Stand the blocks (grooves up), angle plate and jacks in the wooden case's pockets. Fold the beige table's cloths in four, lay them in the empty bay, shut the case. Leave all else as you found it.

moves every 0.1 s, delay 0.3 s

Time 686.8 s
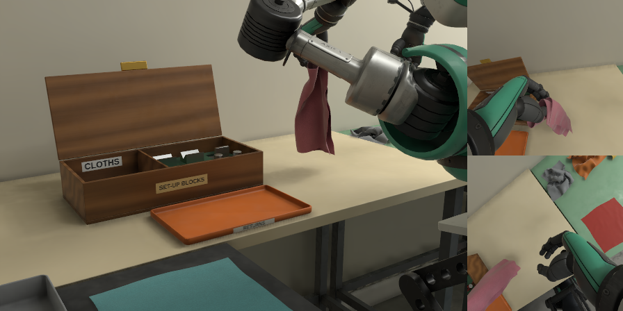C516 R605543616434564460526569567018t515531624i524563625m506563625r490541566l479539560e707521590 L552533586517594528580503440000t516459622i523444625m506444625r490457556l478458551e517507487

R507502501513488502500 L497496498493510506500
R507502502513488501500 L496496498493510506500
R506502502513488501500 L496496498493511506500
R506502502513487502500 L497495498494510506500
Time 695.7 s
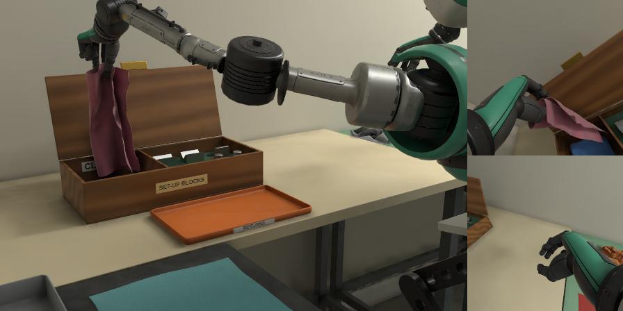C516 R615547619456586473448500585018t515531624i524563625m506563625r490541566l479539560e725532580 L427535555482594529549534420000t516459622i523444625m506444625r490457556l478458551e509524473

L503514488495500497500
L503513487495500497500
L502512487496500497500
L503512487496500497500
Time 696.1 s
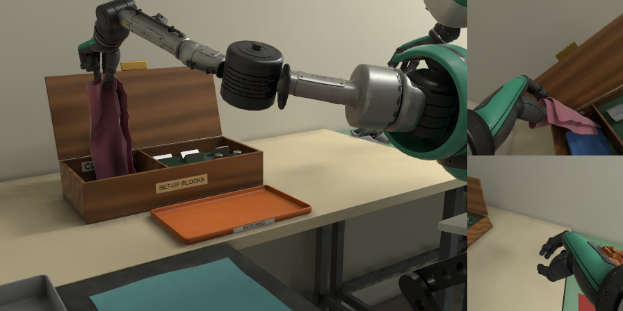C516 R615547619456586473448500585018t515531624i524563625m506563625r490541566l479539560e725532580 L429541550486596523550527418000t516459622i523444625m506444625r490457556l478458551e508526469

L503513487496500497500
L505513488495501497500
L505513488495500497500
L505513488496500497500
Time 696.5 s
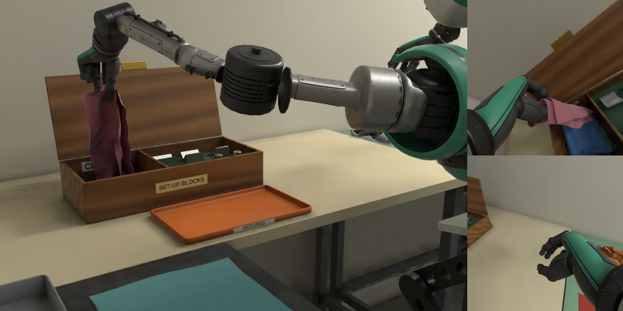C516 R615547619456586473448500585018t515531624i524563625m506563625r490541566l479539560e725532580 L430546545490598517551520417000t516459622i523444625m506444625r490457556l478458551e508527466

L506513488496500498500
L506513488496500498500
L506513489496500497500
L506514488496500497500
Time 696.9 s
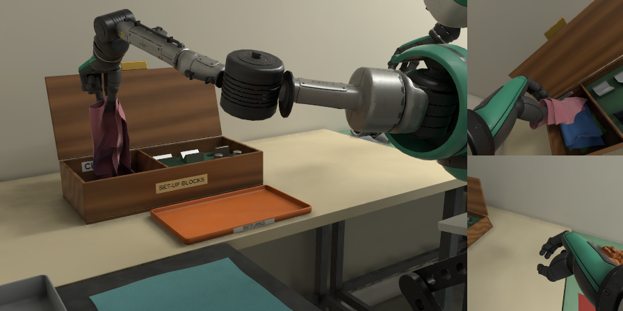C516 R615547619456586473448500585018t515531624i524563625m506563625r490541566l479539560e725532580 L432551540494599511552513416000t516459622i523444625m506444625r490457556l478458551e508529463

L506513489496501497500
L506513488496500498500e501502489
L507513489497500498500e501500488
L507513488497500498500
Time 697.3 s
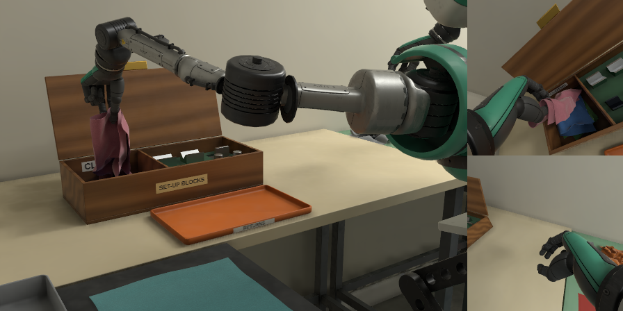C516 R615547619456586473448500585018t515531624i524563625m506563625r490541566l479539560e725532580 L434557535497600506552507415000t516459622i523444625m506444625r490457556l478458551e508530458

L507513489497500497500
L507513489496500497500
L507513489496500498500
L507513489497500498500
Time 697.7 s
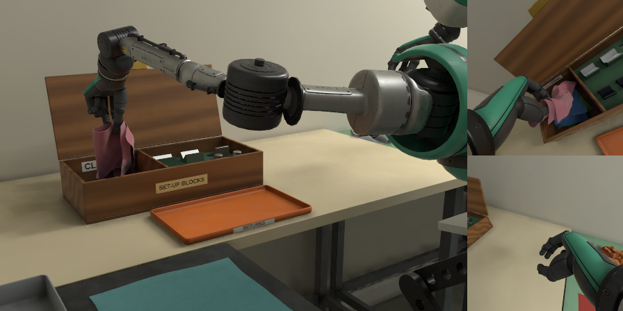C516 R615546619456586473448500585018t515531624i524563625m506563625r490541566l479539560e725531580 L437562530499600501552501415000t516459622i523444625m506444625r490457556l478458551e509531454

L507513488497500498500
L507513489497500498500
L506511490497500498500
L505509492498500498500
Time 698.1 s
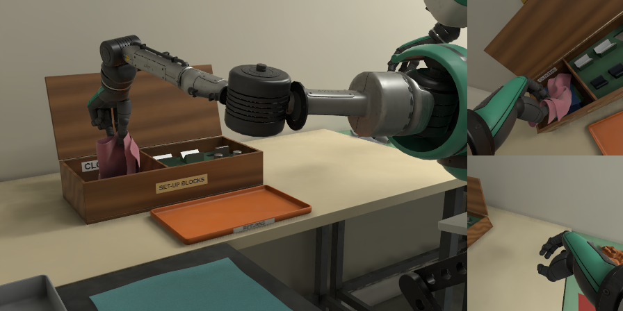C516 R615547619456586473448500585018t515531624i524563625m506563625r490541566l479539560e725531580 L440568526503600496552496415000t516459622i523444625m506444625r490457556l478458551e510533450

L503505495
L502503497
L501501498499500500500
hold
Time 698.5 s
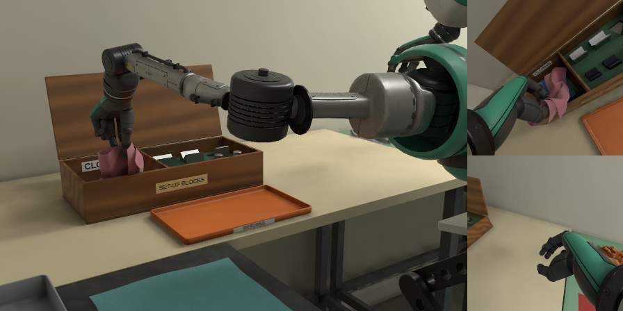C516 R615547619456586473448500585018t515531624i524563625m506563625r490541566l479539560e725531580 L442572522505600493552491415000t516459622i523444625m506444625r490457556l478458551e511534447

hold
hold
L500498501
L500495501
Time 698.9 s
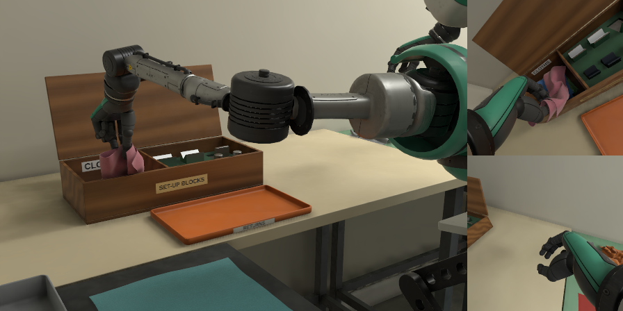C516 R615547619456586473448500585018t515531624i524563625m506563625r490541566l479539560e725531580 L442573521505600492552491415000t516459622i523444625m506444625r490457556l478458551e511535446

L500489501
L499484501
L499478501501500501500
L500475501
L500472502
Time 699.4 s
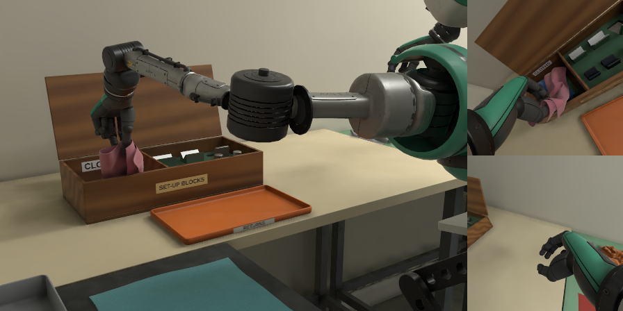C516 R615547619456586473448500585018t515531624i524563625m506563625r490541566l479539560e725531580 L442570522505600492552491415000t516459622i523444625m506444625r490457556l478458551e511534447

L499472502501500500500
L499471502
L499472502501501500500
L500472501501501501500
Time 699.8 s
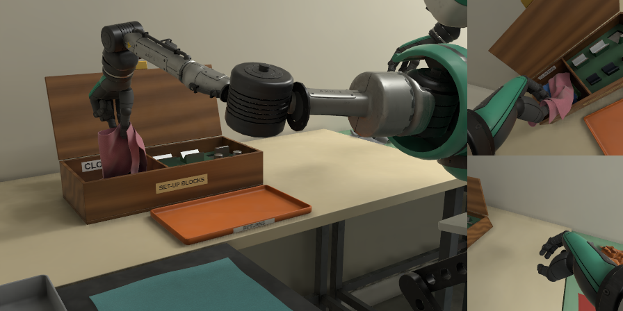C516 R615547619456586473448500585018t515531624i524563625m506563625r490541566l479539560e725531580 L442560522504600493552492415000t516459622i523444625m506444625r490457556l478458551e510532449

L500472500
L501472498501500501500
L502472497
L504474494e503490500
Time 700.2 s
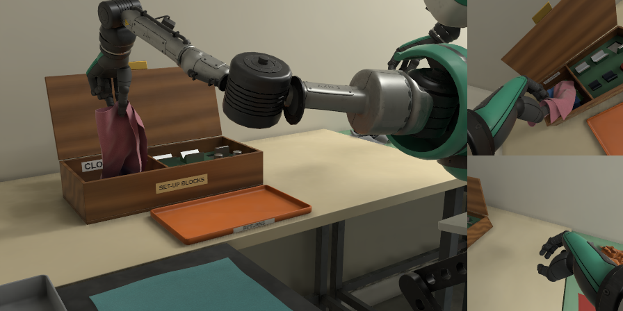C516 R615547619456586473448500585018t515531624i524563625m506563625r490541566l479539560e725531580 L442549523504600495552494415000t516459622i523444625m506444625r490457556l478458551e510529452

L505474492501500501500
L506473491
L506474491501500501500
L505473492501500500500
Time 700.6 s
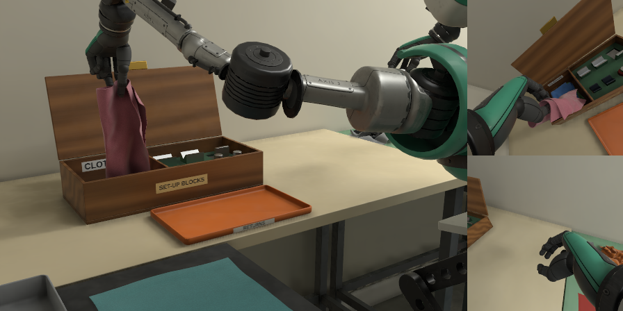C516 R615547619456586473448500585018t515531624i524563625m506563625r490541566l479539560e725531580 L442538521503600496552495415000t516459622i523444625m506444625r490457556l478458551e510526454

L505474491501500500500
L506475491501500501500
L507477489501500501500
L509484486
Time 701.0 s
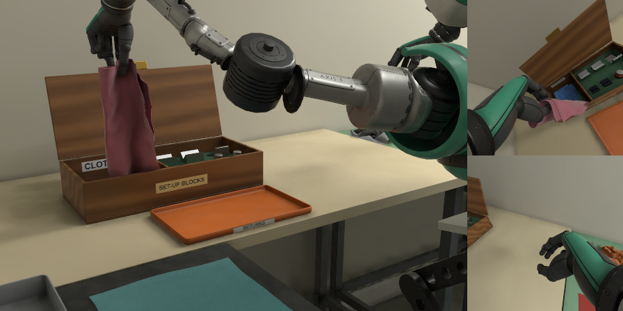C516 R615547619456586473448500585018t515531624i524563625m506563625r490541566l479539560e725531580 L444527518502600498552497415000t516459622i523444625m506444625r490457556l478458551e510523454

L510490483501500500500
L511500482
L511506483
L508515487
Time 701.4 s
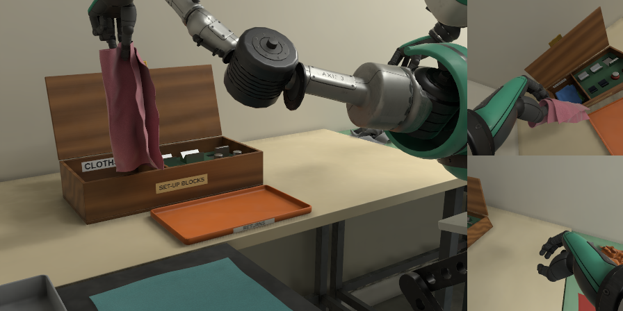C516 R615547619456586473448500585018t515531624i524563625m506563625r490541566l479539560e725531580 L448520513501600499552499415000t516459622i523444625m506444625r490457556l478458551e511521453

L505520492
L502525496
L501526499
L500524499
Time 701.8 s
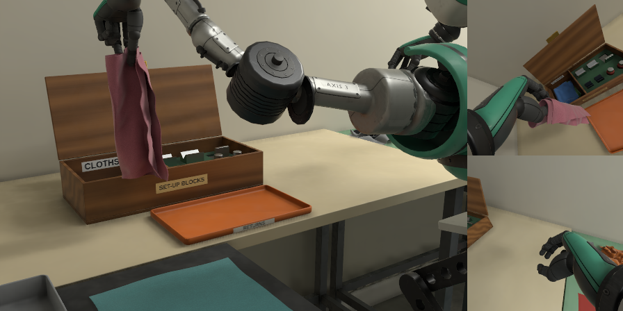C516 R615546619456586473448500585018t515531624i524563625m506563625r490541566l479539560e725531580 L451523507500600500552500415000t516459622i523444625m506444625r490457556l478458551e512526445

L500518499
L500512499
L501507500
hold
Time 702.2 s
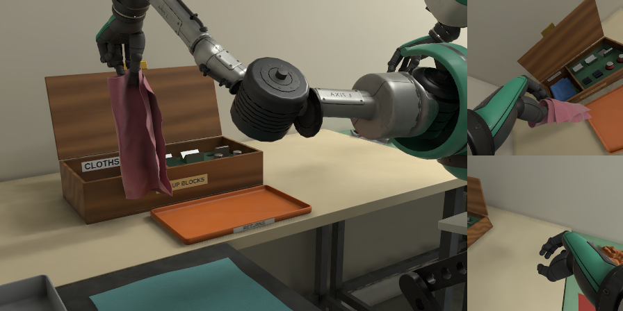C516 R615547619456586473448500585018t515531624i524563625m506563625r490541566l479539560e725531580 L451533507501600499552499415000t516459622i523444625m506444625r490457556l478458551e514531440

L500501500
hold
hold
hold
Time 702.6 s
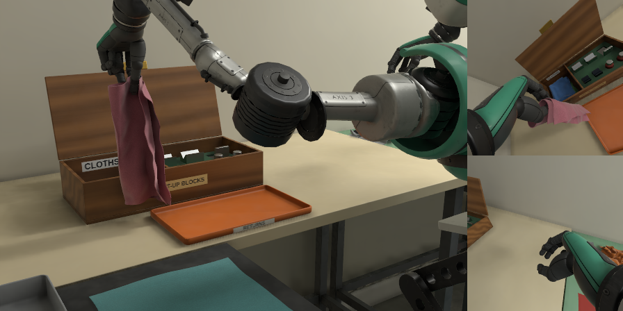C516 R615547619456586473448500585018t515531624i524563625m506563625r490541566l479539560e725531580 L452536506501600500552499415000t516459622i523444625m506444625r490457556l478458551e514533438

hold
hold
hold
hold
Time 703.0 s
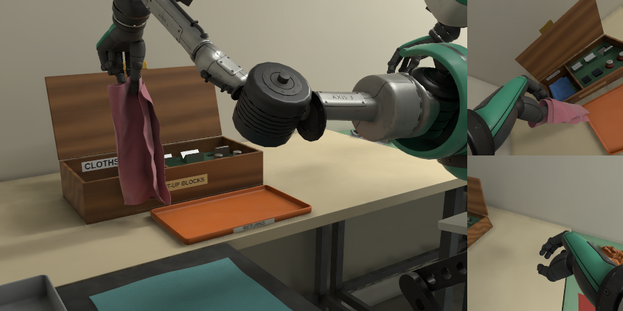C516 R615547619456586473448500585018t515531624i524563625m506563625r490541566l479539560e725531580 L452536506501600500552499415000t516459622i523444625m506444625r490457556l478458551e514533438

hold
hold
hold
hold
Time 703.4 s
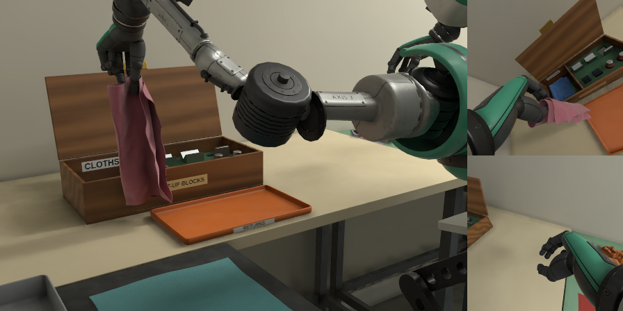C516 R615547619456586473448500585018t515531624i524563625m506563625r490541566l479539560e725531580 L452536506501600500552499415000t516459622i523444625m506444625r490457556l478458551e514533438

hold
hold
hold
hold
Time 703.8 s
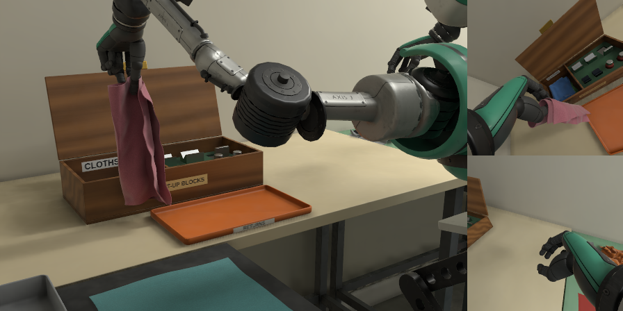C516 R615547619456586473448500585018t515531624i524563625m506563625r490541566l479539560e725531580 L452536506501600500552499415000t516459622i523444625m506444625r490457556l478458551e514533438

hold
hold
hold
hold
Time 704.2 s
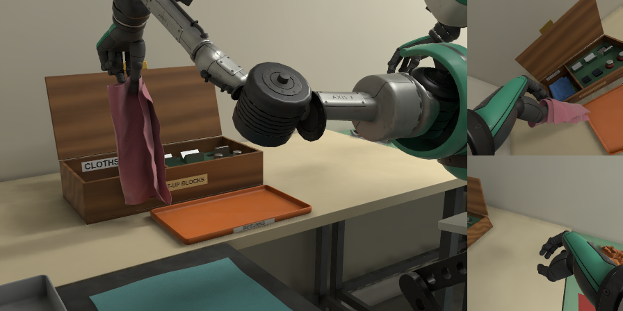C516 R615547619456586473448500585018t515531624i524563625m506563625r490541566l479539560e725531580 L452536506501600500552499415000t516459622i523444625m506444625r490457556l478458551e514533438

hold
hold
L499501501
L498502503
L496504507501500501500
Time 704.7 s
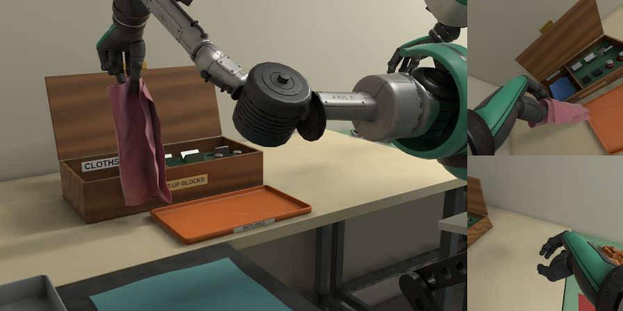C516 R615547619456586473448500585018t515531624i524563625m506563625r490541566l479539560e725531580 L452536506501600500552499415000t516459622i523444625m506444625r490457556l478458551e514533438

L494506511
L491510515502500501500
L489512518502500501500
L488513519503500502500
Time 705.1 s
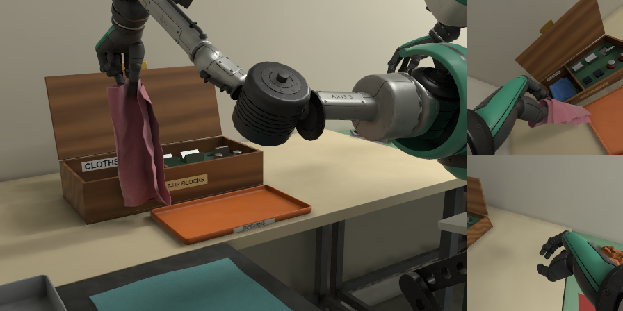C516 R615547619456586473448500585018t515531624i524563625m506563625r490541566l479539560e725531580 L450537508500600500552500415000t516459622i523444625m506444625r490457556l478458551e514532438

L488513519503500502500
L489514519503500502500
L489515519503499502500
L489515518504499503500
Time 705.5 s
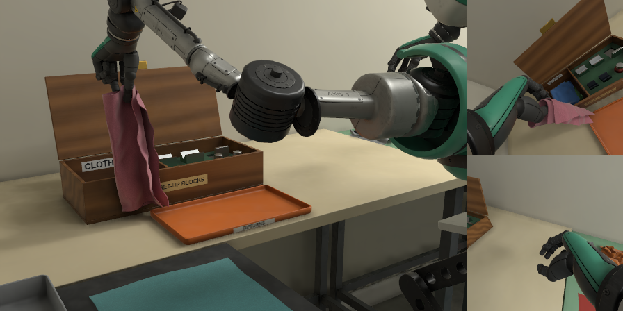C516 R615547619456586473448500585018t515531624i524563625m506563625r490541566l479539560e725531580 L446542516498600503552504415000t516459622i523444625m506444625r490457556l478458551e513532441

L489515517504500503500
L489515517504500503500
L489516518504500502500
Re500501500 L488516518503500502500e497497509
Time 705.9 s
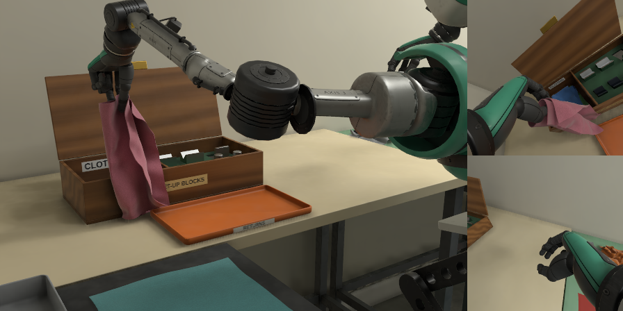C516 R615547619456586473448500585018t515531624i524563625m506563625r490541566l479539560e725531580 L441548523496600508552509415000t516459622i523444625m506444625r490457556l478458551e512532445

L488514519503500503500
L488511519504499503500
L489512519504500502500
L488511519504500502500
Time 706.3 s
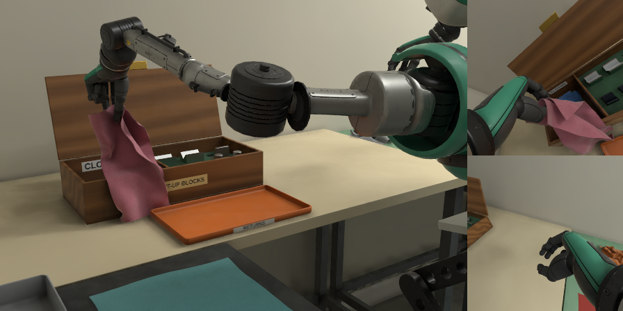C516 R615546619456586474448500585018t515531624i524563625m506563625r490541566l479539560e725531580 L436555531493599512551514415000t516459622i523444625m506444625r490457556l478458551e511532448

L487510520504500503500
L487508521504499503500
L487507521504500503500
L489506518503500503500
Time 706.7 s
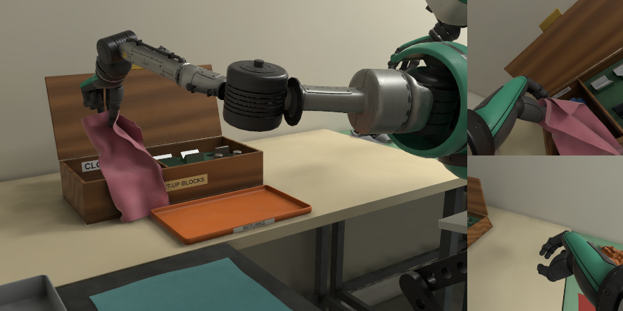C516 R615547619456586474448500585018t515531624i524563625m506563625r490541566l479539560e725531580 L432559539490598517551520416000t516459622i523444625m506444625r490457556l478458551e509532454

L491505514503500502500
L494503509
L496501506501500501500
hold
